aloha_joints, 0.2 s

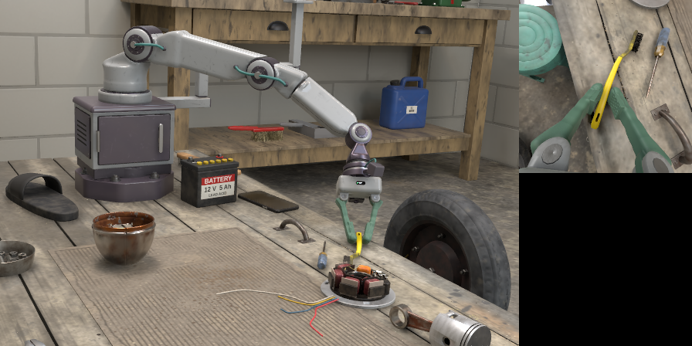R joints -41 93 31 -44 51 -84, 533 308 17, 50 -27 -82, -48 -88 0, 11. Camera 1611 -530 475, -85 47 -24, 48 88 5
[-0.715, 1.629, 0.534, -0.760, 0.898, -1.463, 0.11]

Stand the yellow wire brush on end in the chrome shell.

[-0.715, 1.633, 0.536, -0.761, 0.894, -1.460, 0.00]
